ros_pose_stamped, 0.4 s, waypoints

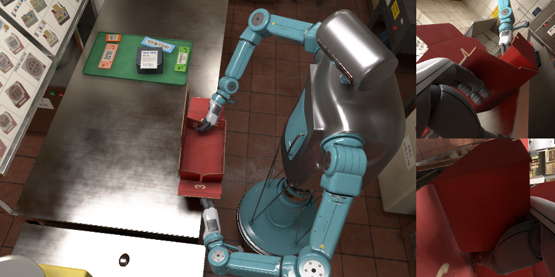R 482 -101 871, 59 16 -79, -3 98 18, 0, tips 11 43 123, 22 55 126, 4 55 126. L 410 287 901, 25 -53 -81, -24 78 -58, 59, tips 15 -9 124, 21 -84 126, 4 -84 125. Base. Camera 407 751 2115, 2 -54 -84, -99 -11 4
right_pose: {position: {x: 0.4817, y: -0.1011, z: 0.8710}, orientation: {x: 0.015, y: 0.946, z: 0.090, w: 0.311}}
right_gripper: {position: 0.0000}
right_thumb: {thumb_x: 0.0107, thumb_y: 0.0432, thumb_z: 0.1230}
right_index: {index_x: 0.0218, index_y: 0.0546, index_z: 0.1261}
right_middle: {middle_x: 0.0036, middle_y: 0.0545, middle_z: 0.1259}
left_pose: {position: {x: 0.4099, y: 0.2865, z: 0.9006}, orientation: {x: -0.153, y: 0.940, z: -0.294, w: 0.086}}
left_gripper: {position: 0.0595}
left_thumb: {thumb_x: 0.0152, thumb_y: -0.0094, thumb_z: 0.1244}
left_index: {index_x: 0.0206, index_y: -0.0842, index_z: 0.1258}
left_middle: {middle_x: 0.0043, middle_y: -0.0836, middle_z: 0.1253}
base: {forward: 0.0000, left: 0.0000, turn_left: 0.000}

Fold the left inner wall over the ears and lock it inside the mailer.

right_pose: {position: {x: 0.4820, y: -0.1006, z: 0.8674}, orientation: {x: 0.014, y: 0.944, z: 0.088, w: 0.317}}
right_thumb: {thumb_x: 0.0185, thumb_y: 0.0732, thumb_z: 0.1079}
right_index: {index_x: 0.0187, index_y: 0.0302, index_z: 0.1138}
right_middle: {middle_x: 0.0047, middle_y: 0.0423, middle_z: 0.1196}
left_pose: {position: {x: 0.4704, y: 0.2533, z: 0.9340}, orientation: {x: -0.080, y: 0.945, z: -0.300, w: 0.104}}
left_gripper: {position: 0.0606}
left_thumb: {thumb_x: 0.0153, thumb_y: -0.0091, thumb_z: 0.1244}
left_index: {index_x: 0.0206, index_y: -0.0841, index_z: 0.1258}
left_middle: {middle_x: 0.0043, middle_y: -0.0855, middle_z: 0.1253}
base: {forward: -0.0001, left: -0.0001, turn_left: 0.000}
